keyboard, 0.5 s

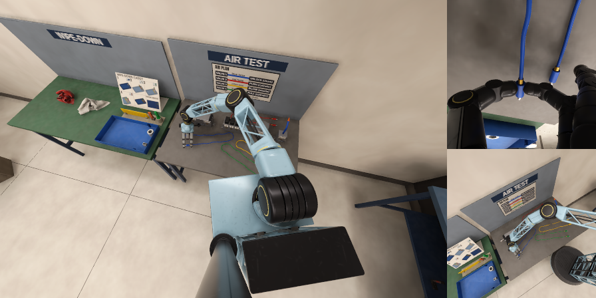R -310 1138 702, -20 98 -8, 15 -5 -99, 7, tips 0 -18 157, 30 99 175, 0 12 159, -30 108 171. Camera 1183, 0 89 45, 100 0 0

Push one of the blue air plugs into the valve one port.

> d9 r67 w1 i1 e4 j3 x7
